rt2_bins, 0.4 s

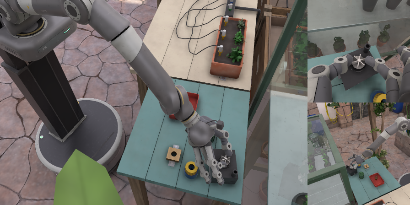R 943 0 104, 77 -2 -64, 0 -100 3, 27, tips 0 -26 176, 30 96 175, 0 25 178, -30 94 176. Camera 978 -438 947, -36 48 -80, 84 54 -5

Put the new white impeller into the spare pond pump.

0 128 128 112 128 128 128 234 128 128 128 128 128 128 128 128 128 128 128 128
